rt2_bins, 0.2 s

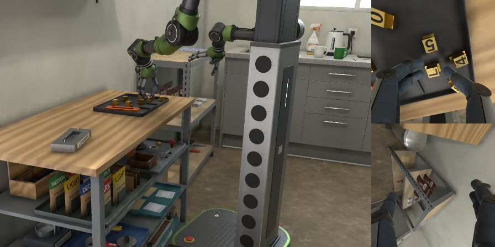R 370 -296 167, 75 -19 -64, 61 58 54, 126, tips 0 -75 146, 12 74 147, -12 74 147. L 502 -10 38, 0 1 -100, -17 -99 -1, 33, tips 0 26 145, 12 -24 146, -12 -24 146. Base. Camera -626 1486 450, 50 -82 -28, -85 -53 4

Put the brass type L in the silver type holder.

0 128 128 128 128 128 128 0 128 128 128 128 128 128 128 128 128 128 128 127 128 128 128 188 128 128 128 128 128 128 128 128 128 128 128 128
